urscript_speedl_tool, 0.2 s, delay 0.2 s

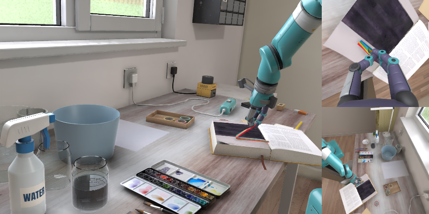R 301 289 903, -2 93 35, 78 -21 59, 0, tips 0 -2 122, 10 0 124, -10 2 124. Camera 1132, 2 27 96, 100 -7 0

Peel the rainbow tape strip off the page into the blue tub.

speedl(in_tool([-0.006, 0.079, -0.149, 0.00, 0.00, 0.00]), a=5)
rq_move(255)
set_thumb([0.000, 0.000, 0.000])
set_index([0.000, 0.000, 0.000])
set_middle([0.000, 0.000, 0.000])
